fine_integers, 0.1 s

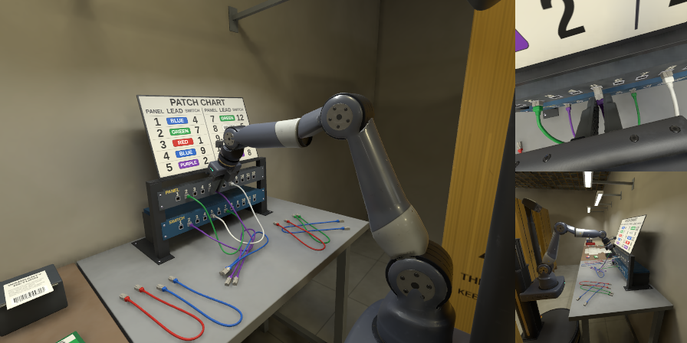R 681 50 1040, 55 3 -83, 4 -100 -1, 10. Base. Camera -25 585 1298, 66 -71 -22, -74 -68 -3
68082,4986,103989,-29910,-602,-8989,1048,0,0,0

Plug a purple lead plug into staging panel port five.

68876,5200,104170,-30287,186,-8228,47,5,-10,-3
